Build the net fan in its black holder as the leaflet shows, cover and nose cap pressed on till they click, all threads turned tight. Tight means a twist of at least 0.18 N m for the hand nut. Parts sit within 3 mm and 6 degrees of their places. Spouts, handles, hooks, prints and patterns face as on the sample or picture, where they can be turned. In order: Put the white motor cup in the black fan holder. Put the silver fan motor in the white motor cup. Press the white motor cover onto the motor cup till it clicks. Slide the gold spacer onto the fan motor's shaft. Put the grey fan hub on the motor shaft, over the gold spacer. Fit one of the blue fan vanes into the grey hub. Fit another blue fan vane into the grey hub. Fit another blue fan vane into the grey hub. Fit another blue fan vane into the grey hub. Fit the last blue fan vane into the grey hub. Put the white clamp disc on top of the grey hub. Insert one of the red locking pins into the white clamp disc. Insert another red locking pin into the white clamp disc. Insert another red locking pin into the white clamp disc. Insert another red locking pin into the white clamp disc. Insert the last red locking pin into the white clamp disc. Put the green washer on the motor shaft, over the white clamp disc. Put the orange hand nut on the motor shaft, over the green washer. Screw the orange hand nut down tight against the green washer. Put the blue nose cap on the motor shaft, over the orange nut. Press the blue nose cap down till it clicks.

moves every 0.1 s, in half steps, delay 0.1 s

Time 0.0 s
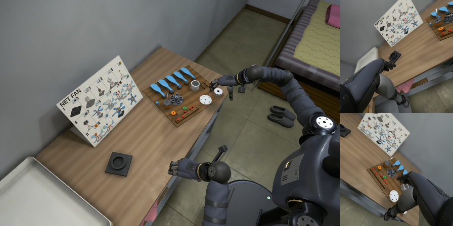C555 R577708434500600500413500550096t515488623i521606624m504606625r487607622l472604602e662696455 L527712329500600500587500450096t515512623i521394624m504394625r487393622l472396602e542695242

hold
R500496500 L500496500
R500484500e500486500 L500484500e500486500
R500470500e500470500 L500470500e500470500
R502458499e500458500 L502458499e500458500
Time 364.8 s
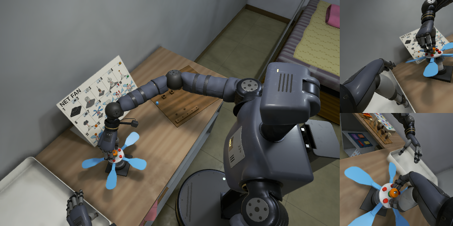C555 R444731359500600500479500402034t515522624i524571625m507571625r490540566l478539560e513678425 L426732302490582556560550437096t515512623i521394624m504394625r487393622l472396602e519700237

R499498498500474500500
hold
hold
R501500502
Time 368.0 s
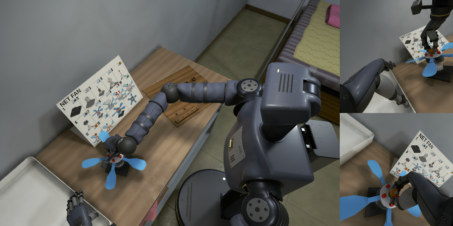C555 R445732359500600500430500572020t514530624i523565625m505564625r490542556l478542551e509680410 L427732302490582556560550438096t515512623i521394624m504394625r487393622l472396602e519700237

R502508499502600499500e488478388
R500508500502592499500e494466392
R498506501500568500500e500474416
R500506500500532500500
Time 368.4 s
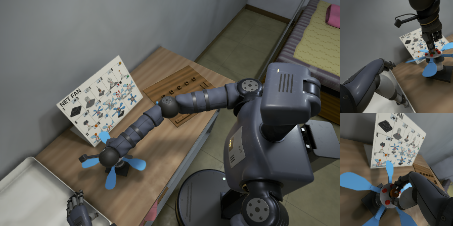C555 R444732358500600500493500600020t513530624i523565625m505564625r490542556l478542551e507677387 L427732302490582556560550438096t515512623i521394624m504394625r488393622l472396602e519700237

hold
hold
hold
Rt504522493r500501500
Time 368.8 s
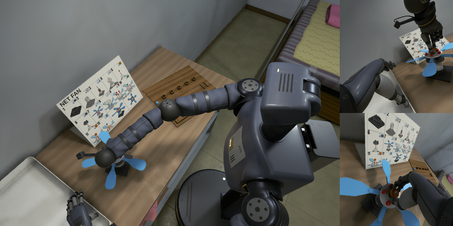C555 R445732359500600500500500600020t514530624i523565625m505564625r490542556l478542551e507675382 L427732302490582556560550438096t515512623i521394624m504394625r487393622l472396602e519700237

R498502501t502511497i499495498m500495498
R498498501t500499500i500501500m500500501r500499500
R500498500500492500500t500498500i500502500m500502500r500499500
R500498500500476500500t500498500i500503500m500503500
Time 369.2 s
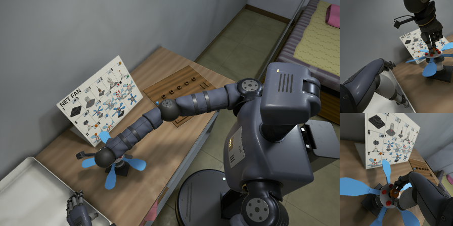C555 R444732359500600500499500600023t513528624i524566625m505565626r490542556l478542550e507675382 L426732302490582556560550438096t515512623i521394624m504394625r487393622l472396602e519700237

R500500500500444500500t500497500i500503500m500504499
R501500502500416500500t501495500i500504500m500505500r500499502l500499502
R502500504500400500500m501504500r500499503l501498505e500486611
R501500502500396500500m501502500r500499507l500499504
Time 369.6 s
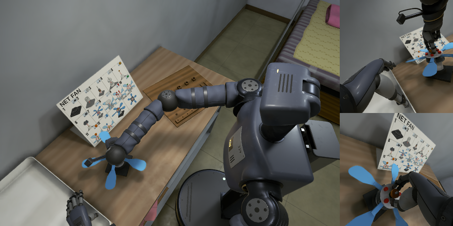C555 R444732358500600501455499589032t514524624i524570625m505571625r490541557l478541552e506676395 L426732302490582556560550438096t515512623i521394624m504394625r487393622l472396602e519700237

R503500501499394498500r500499506l501499505
R502500499499392498500l501499504e523486601
R503498501497392499500r500500502
R503498501497394499500r500500502l500500502e527484581
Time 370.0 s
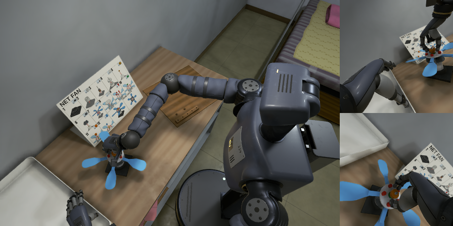C555 R445732359500600501405500531035t514522624i524571625m506572625r490540564l479539558e509672418 L426732302490582556560550438096t515512623i521394624m504394625r487393622l472396602e519700237

R501498502498402501500r500500502
R498498501498410501500e521482548
R498500501499418498500
R496498500498424501500
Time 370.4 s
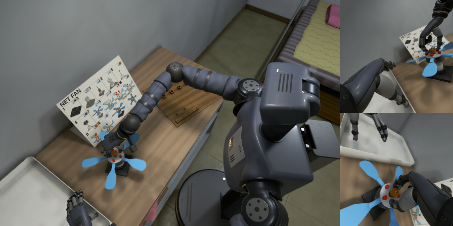C555 R445732359500600501405500469035t514522624i524571625m506572625r490540566l478539559e514669432 L426732302490582556560550438096t515512623i521394624m504394625r487393622l472396602e519700237

R497500499498430501500
R498500501498432501500
R498498501500430500500
R498498501500428500500
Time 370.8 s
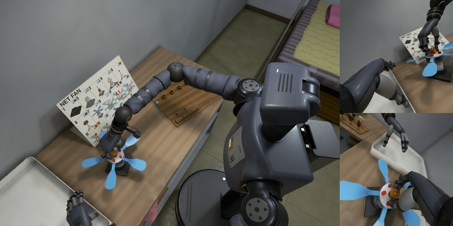C555 R445732359500600500438500421035t514522624i524571625m506572625r490540566l478539559e515670433 L426732302490582556560550438096t515512623i521394624m504394625r488393622l472396602e519700237

R499500498500422500500e485544451
R500502500500410500500
R500502500500414500500
R500498500498448501500
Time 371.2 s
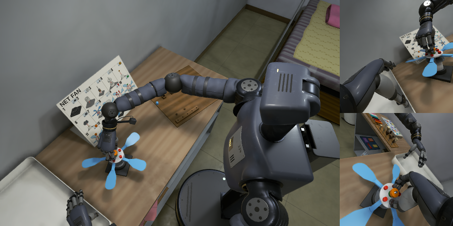C555 R445732359500600500485500401035t514522624i524571625m506572625r490540566l478539559e512678423 L426732302490582556560550437096t515512623i521394624m504394625r488393622l472396602e519700237

R500500500500482500500
hold
hold
R501500502501500502500t501506500i500494500m500495500
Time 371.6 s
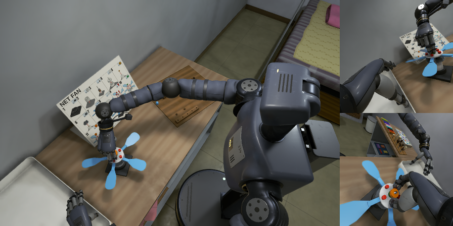C555 R445732359500600499508499400035t514522624i524571625m506572625r490540566l478539559e510678416 L426732302490582556560550438096t515512623i521394624m504394625r487393622l472396602e519700237

Rt501503500i500497500m500498500
Rt501508498i500497499m500497499r500500499l501500499
R500498500t500504500i500495500m500496500r500500501l501500500
Ri500496500
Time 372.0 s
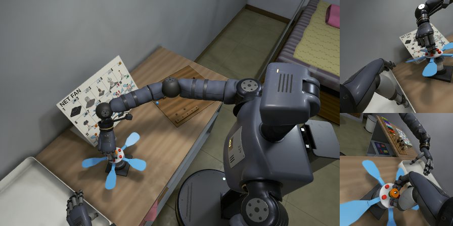C555 R445732359500600500508500400025t515528624i524568625m506568625r490540566l479539559e510678416 L426732302490582556560550438096t515512623i521394624m504394625r487393622l472396602e519700237

Rt500497501i500502501m500499501
Rt501508498i499498499m500498499r500500499
Rt501517495i499493498m500494497r500500497l500500497
Rt501518494i499491497m500492496
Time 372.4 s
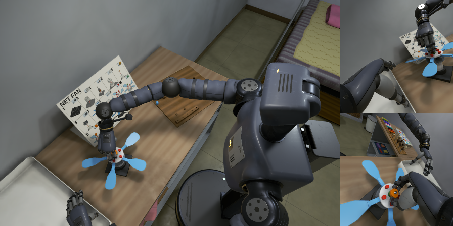C555 R445731359500600500508500400025t515527624i524567626m506567626r490540566l479539559e510677416 L426732302490582556560550438096t515512623i521394624m504394625r487393622l472396602e519700237

Rt501515496i499491498m500492497r500500497
R502500499500502500500i499491498r500500497l501501498
R502502499500506500500r500500497l501501498
R501504502500522500500r500500497l500501498
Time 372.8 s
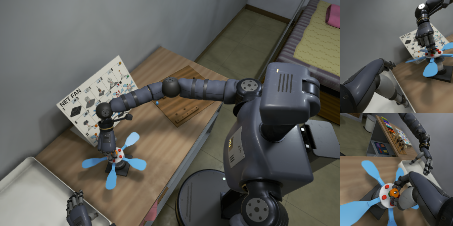C555 R445732359500600500508500400021t516529624i524566625m506565625r490540562l479540556e510678416 L426732302490582556560550438096t515512623i521394624m504394625r487393622l472396602e519700237

R501508502500554500500
R501508502500580500500t502518494i498491497m499492497r500501497l500500498
R503508501500584500500t503520494i498490497m499491497l500501498e527486567
R500508500500580500500t504522492i498489496m499489496r500501498l500501498
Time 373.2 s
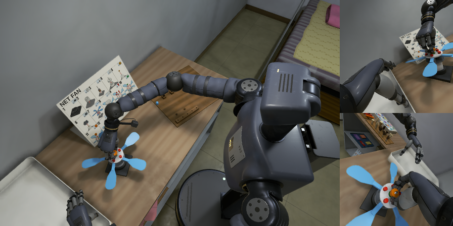C555 R445732359500600500466500406021t514530624i524565625m506565624r490540559l479541553e514678426 L427732302490582556560550438096t515512623i521394624m504394625r487393622l472396602e519700237

R500508500499576498500r500501498l500501498
R500508500500574500500e507490517
R502508499500574500500r499501499
R500508500500576500500
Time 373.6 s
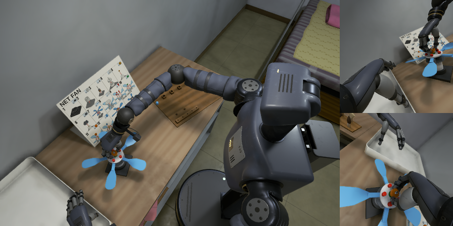C555 R445732359500600500422500437020t514530623i524564625m506565624r490541556l478542551e516674434 L427732302490582556560550438096t515512623i521394624m504394625r487393622l472396602e519700237

R500508500500582500500
R500508500502590499500m500490497r500502499
R499506498502600499500e476512443
R497506499502606499500
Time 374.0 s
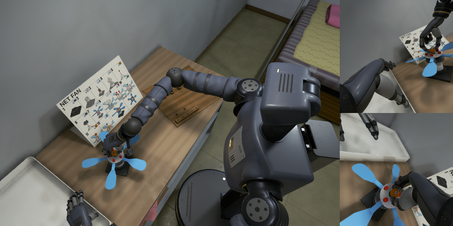C555 R445732359500600499401500485020t514530623i524565625m506565624r490542556l478542551e514675430 L427732302490582556560550438096t515512623i521394624m504394625r487393622l472396602e519700237

R497506499502608499500
R500506500502610499500e473512399
R500506500502610499500
R497506499502610499500
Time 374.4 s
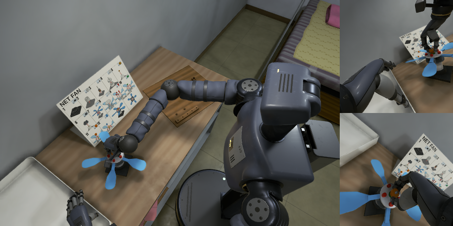C555 R445732359500600499419500558020t514530623i524565625m506565625r490543555l478542551e509678413 L427732302490582556560550438096t515512623i521394624m504394625r487393622l472396602e519700237

R500508500502604499500e488494384
R500508500502596499500t505522493m500490496e496480391
R498506501502580499500e503482401
R500506500502546499500
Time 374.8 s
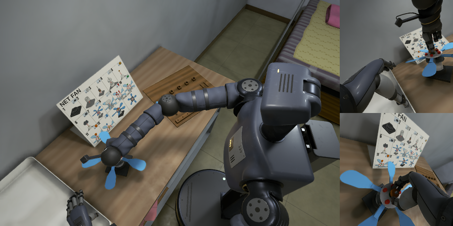C555 R444732358499600500480500598020t514530623i524564625m506565625r490543555l478542551e506677390 L427732302490582556560550438096t515512623i521394624m504394625r487393622l472396602e519700237

hold
R501506502
hold
R500506500499502498500
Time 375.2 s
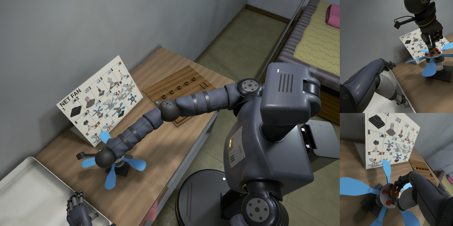C555 R444732359499600501500499600020t514530624i524565625m506565625r490543555l478542551e507676382 L427732302490582556560550438096t515512623i521394624m504394625r487393622l472396602e519700237

hold
hold
hold
R500500500t504515496i499493498m500494498
R500496500500498500500t501504500i500498500m500498500
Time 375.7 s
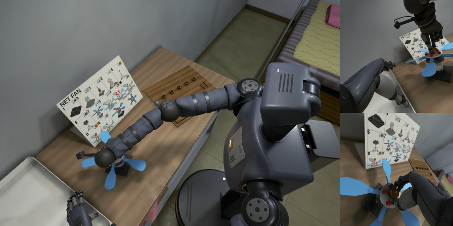C555 R444732358500600500501500600020t515530624i524565625m506565625r490543555l478542551e507676382 L427732302490582556560550438096t515512623i521394624m504394625r487393622l472396602e519700237

R500498500500490500500t500499500i500501500m500501500e496488518
R500498500500476500500t500498500i500502500m500502500e493484533
R501498502500448500500t500497499i500503499m500503499
R501500502500420500500t499497500i500504500m500504500
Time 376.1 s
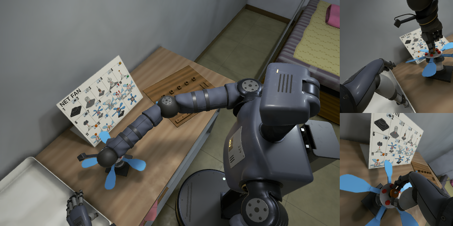C555 R444732358500600500488500599025t515527624i524567625m506567625r490543555l478542551e506674386 L426732302490582556560550438096t515512623i521394624m504394625r487393622l472396602e519700237

R501500502500402500500i500503500m500503500
R503500501499396498500t500497500i500501500r500499502l500499501
R503498501499394498500r500498504l500498504
R503500501500394500500i500501500r500496505l501497504
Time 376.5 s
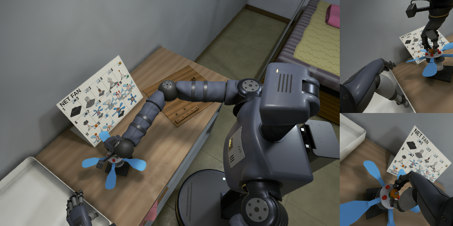C555 R445732359500600500426500567032t514524624i524570625m506570625r490543557l478541551e506672406 L426732302490582556560550438096t515512623i521394624m504394625r488393622l472396602e519700237

R503500501498394501500m500501500r500499506l501499505e529490596
R501500502498394501500i500501501r500500504
R501498502498400501500r500501503l500500503e528488569
R500500500500408500500r500500502
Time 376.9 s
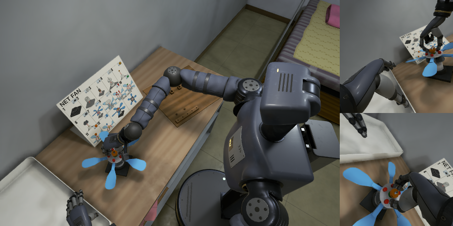C555 R445732359500600501400500495034t515523624i524571625m506571625r490541563l479540557e512670426 L426732302490582556560550438096t515512623i521394624m504394625r487393622l472396602e519700237

R497498499499416498500t500499501r500500502l500500502
R498500501499424498500
R496498502498430501500r500499501
R498500501498430501500
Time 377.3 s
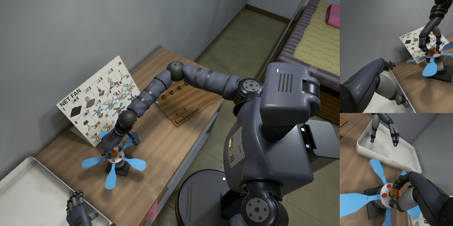C555 R445732359500600501417501445035t514522624i524571626m506571625r490541565l478539559e515669433 L426732302490582556560550438096t515512623i521394624m504394625r487393622l472396602e519700237

R498500501498430501500
R497500499500428500500
R497500499500424500500e487544455
R500500500500414500500
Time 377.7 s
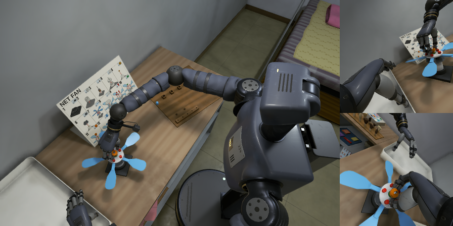C555 R445732359500600500460500408035t514522625i524571626m506571625r490540566l478539559e515673431 L426732302490582556560550438096t515512623i521394624m504394625r488393622l472396602e519700237

R501502502500412500500
R500498500500442500500
hold
hold
